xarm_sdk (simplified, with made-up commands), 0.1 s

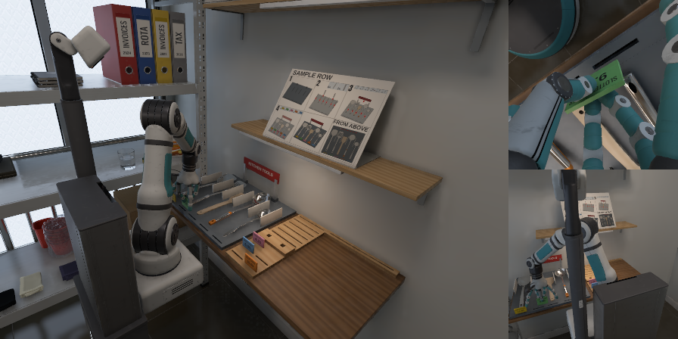R 344 338 64, -14 -1 -99, 99 0 -14, 3, tips 0 -8 146, 89 -29 145, 6 8 146, -6 8 147, -89 -29 145. Base. Camera -200 -707 748, 62 67 -41, 75 -66 6
arm.set_servo_cartesian([344.0, 338.0, 63.6, -171.7, 0.6, 89.9])
arm.set_gripper_position(15)
arm.move_thumb(0.0, -8.2, 146.2)
arm.move_index(89.0, -28.9, 145.4)
arm.move_middle(6.4, 8.0, 146.4)
arm.move_ring(-6.2, 7.5, 146.6)
arm.move_little(-88.9, -28.7, 144.8)
base.move(0.0, 0.0, 0.0)

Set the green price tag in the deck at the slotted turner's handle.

arm.set_servo_cartesian([348.2, 362.3, 57.1, -171.7, 0.1, 89.8])
arm.set_gripper_position(0)
arm.move_thumb(0.0, 3.8, 139.1)
arm.move_index(88.9, -29.0, 145.4)
arm.move_middle(-0.6, -0.6, 139.9)
arm.move_ring(1.0, -3.7, 138.7)
arm.move_little(-89.0, -28.6, 144.7)
base.move(0.1, -0.1, 0.0)
